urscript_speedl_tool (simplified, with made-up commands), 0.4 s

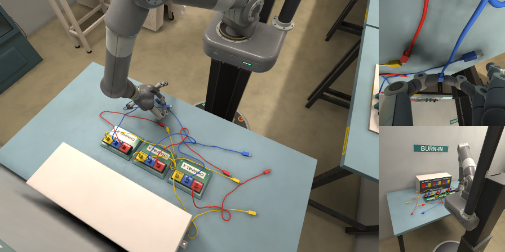R -104 797 548, 58 79 20, -21 -9 97, 10, tips 0 -20 158, 30 107 170, 0 14 159, -30 113 166. Base. Camera 839, 1 87 49, 100 -1 0

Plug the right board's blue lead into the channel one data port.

speedl(in_tool([-0.067, -0.045, -0.086, 0.59, 0.11, 0.50]), a=5)
rq_move(255)
set_thumb([0.000, 0.006, -0.004])
set_index([0.000, -0.014, 0.006])
set_middle([0.000, -0.009, -0.004])
set_ring([0.000, -0.026, 0.017])
set_base([0.000, 0.000, 0.000])
